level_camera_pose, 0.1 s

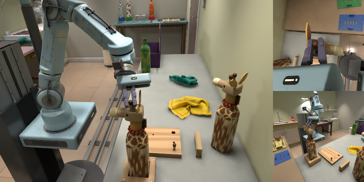R -43 321 503, 10 61 -79, -99 -1 -13, 12. Camera 666, -3 49 87, 100 6 0
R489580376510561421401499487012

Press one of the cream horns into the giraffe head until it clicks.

R489581376509562422401499487006
